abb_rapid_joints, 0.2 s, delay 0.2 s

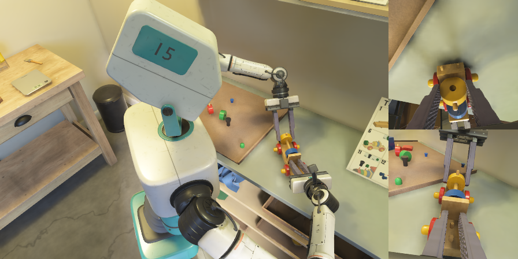R joints 50 47 -70 101 -70 31 -54, 491 -11 55, 23 88 -42, 97 -26 0, 20. L joints 90 37 -106 69 -43 68 93, 526 121 63, -16 -62 -77, 97 -25 0, 46. Torso joints 315. Base. Camera -5 -581 987, 15 69 -70, 94 -32 -12
T_ROB_R: MoveAbsJ [50.2,46.9,-69.9,100.6,-69.7,31.2,-54.4], vmax, fine, tool0;
T_ROB_R: g_MoveTo 20.1;
T_ROB_L: MoveAbsJ [90.0,37.3,-105.5,69.1,-43.0,68.5,93.3], vmax, fine, tool0;
T_ROB_L: g_MoveTo 46.3;
Set_torso [315.5];
Set_base [0.0,0.0,0.0];

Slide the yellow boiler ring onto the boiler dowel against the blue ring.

T_ROB_R: MoveAbsJ [50.3,46.8,-70.0,100.5,-69.7,31.2,-54.4], vmax, fine, tool0;
T_ROB_L: MoveAbsJ [90.3,34.3,-105.9,73.5,-44.3,63.4,99.0], vmax, fine, tool0;
T_ROB_L: g_MoveTo 36.4;
